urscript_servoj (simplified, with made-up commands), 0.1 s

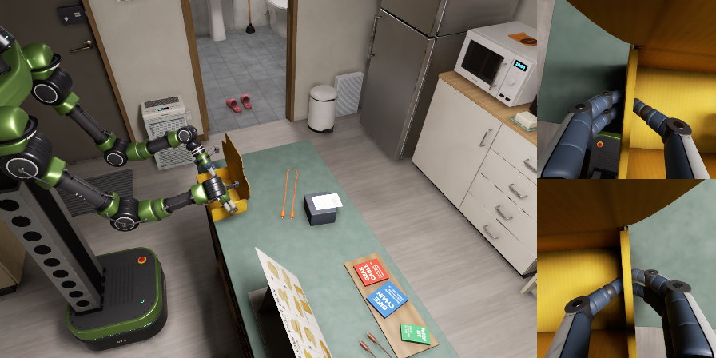R joints 3 27 80 43 -97 78, 687 -171 891, 34 6 -94, 18 -98 1, 4, tips 0 -9 144, 12 13 146, -12 12 147. L joints -13 18 93 30 -79 108, 645 55 891, 34 6 -94, 17 -98 0, 4, tips 0 12 144, 12 -9 147, -12 -9 146. Torso joints 613. Base. Camera 598 -1238 2064, 17 70 -69, 97 -25 -2
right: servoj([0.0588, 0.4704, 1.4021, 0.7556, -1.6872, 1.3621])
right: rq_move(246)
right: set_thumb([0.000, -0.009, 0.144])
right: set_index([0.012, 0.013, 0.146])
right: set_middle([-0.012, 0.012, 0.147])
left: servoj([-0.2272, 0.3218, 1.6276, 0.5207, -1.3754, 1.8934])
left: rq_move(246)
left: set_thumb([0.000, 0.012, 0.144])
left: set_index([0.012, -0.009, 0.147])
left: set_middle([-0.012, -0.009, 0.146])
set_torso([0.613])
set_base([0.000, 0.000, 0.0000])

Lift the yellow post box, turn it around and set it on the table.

right: servoj([0.0588, 0.4731, 1.4125, 0.7582, -1.6959, 1.3716])
right: rq_move(255)
right: set_thumb([0.000, 0.004, 0.138])
right: set_index([0.012, 0.004, 0.142])
right: set_middle([-0.012, -0.001, 0.141])
left: servoj([-0.2275, 0.3246, 1.6372, 0.5207, -1.3858, 1.8992])
left: rq_move(255)
left: set_thumb([0.000, -0.001, 0.139])
left: set_index([0.012, 0.003, 0.141])
left: set_middle([-0.012, 0.001, 0.142])
set_base([0.000, 0.000, 0.0001])
